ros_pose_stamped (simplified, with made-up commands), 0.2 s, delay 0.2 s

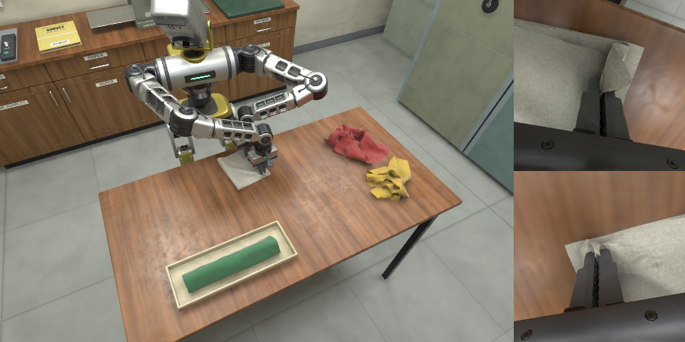R 374 160 825, 0 0 -100, 19 -98 0, 2. L 256 132 825, 0 0 -100, -19 98 0, 2. Base. Camera 1185 -157 1845, -61 22 -76, 33 94 1
right_pose: {position: {x: 0.3738, y: 0.1597, z: 0.8249}, orientation: {x: 0.995, y: 0.095, z: -0.002, w: 0.001}}
right_gripper: {position: 0.0024}
left_pose: {position: {x: 0.2562, y: 0.1320, z: 0.8245}, orientation: {x: -0.096, y: 0.995, z: 0.001, w: 0.001}}
left_gripper: {position: 0.0025}
base: {forward: 0.0000, left: 0.0000, turn_left: 0.000}

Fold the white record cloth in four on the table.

right_pose: {position: {x: 0.3713, y: 0.1768, z: 0.8285}, orientation: {x: 0.995, y: 0.096, z: -0.003, w: -0.035}}
right_gripper: {position: 0.0349}
left_pose: {position: {x: 0.2531, y: 0.1493, z: 0.8287}, orientation: {x: -0.096, y: 0.995, z: 0.029, w: -0.003}}
left_gripper: {position: 0.0352}
base: {forward: 0.0000, left: 0.0001, turn_left: 0.000}
